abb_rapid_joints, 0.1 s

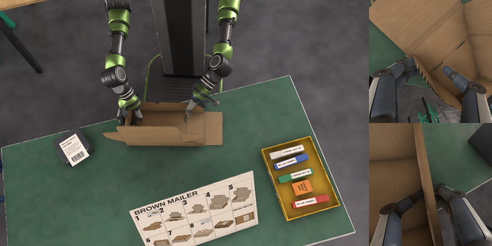R joints -4 -12 105 29 -67 79, 488 -170 826, 47 -19 -86, -4 -98 20, 3, tips 0 -19 142, 12 1 145, -12 1 146. L joints -4 -25 112 52 -41 118, 417 110 839, 32 -25 -92, 70 -59 40, 50, tips 0 33 145, 12 -35 146, -12 -33 146. Torso joints 684. Base. Camera 1007 178 2210, -36 -7 -93, -9 100 -4
T_ROB_R: MoveAbsJ [-4.5,-12.2,105.1,29.3,-67.4,78.7], vmax, fine, tool0;
T_ROB_R: g_MoveTo 3.0;
T_ROB_R: Set_thumb [0.0,-19.1,141.7];
T_ROB_R: Set_index [11.5,1.1,145.3];
T_ROB_R: Set_middle [-11.5,0.9,145.7];
T_ROB_L: MoveAbsJ [-4.0,-24.6,111.8,51.5,-41.2,118.4], vmax, fine, tool0;
T_ROB_L: g_MoveTo 49.8;
T_ROB_L: Set_thumb [0.0,32.7,144.9];
T_ROB_L: Set_index [11.5,-35.1,146.5];
T_ROB_L: Set_middle [-11.5,-33.4,146.2];
Set_torso [684.1];
Set_base [0.0,0.0,0.0];

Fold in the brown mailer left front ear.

T_ROB_R: MoveAbsJ [-4.5,-12.1,103.9,29.0,-67.1,78.6], vmax, fine, tool0;
T_ROB_R: g_MoveTo 0.0;
T_ROB_R: Set_thumb [0.0,-4.5,137.0];
T_ROB_R: Set_index [11.5,-14.7,136.4];
T_ROB_R: Set_middle [-11.5,-16.0,136.6];
T_ROB_L: MoveAbsJ [-3.4,-13.4,106.0,49.0,-56.0,120.9], vmax, fine, tool0;
T_ROB_L: g_MoveTo 39.9;
T_ROB_L: Set_thumb [0.0,29.3,144.5];
T_ROB_L: Set_index [11.5,-30.8,146.3];
T_ROB_L: Set_middle [-11.5,-29.9,146.3];
